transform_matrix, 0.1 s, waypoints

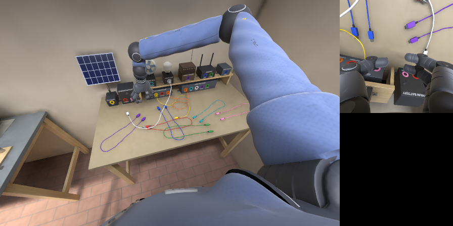R 795 4 984, 16 7 -98, -25 97 3, 36, tips 0 -30 158, 15 28 160, -15 28 160. Base. Head -15 49. Camera 133 -25 1563, 63 -17 -76, -26 -97 0
matrix: -0.955 -0.247 0.161 0.795 -0.238 0.968 0.074 0.004 -0.174 0.032 -0.984 0.984; gripper: 0.036; thumb: 0.000 -0.030 0.158; index: 0.015 0.028 0.160; middle: -0.015 0.028 0.160
base: 0.000 0.000 0.000
head: -0.260 0.855

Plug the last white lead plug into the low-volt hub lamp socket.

matrix: -0.946 -0.281 0.162 0.792 -0.268 0.958 0.097 0.111 -0.182 0.048 -0.982 0.938; gripper: 0.037; index: 0.015 0.029 0.160; middle: -0.015 0.029 0.159
base: 0.000 0.000 0.001
head: -0.251 0.855
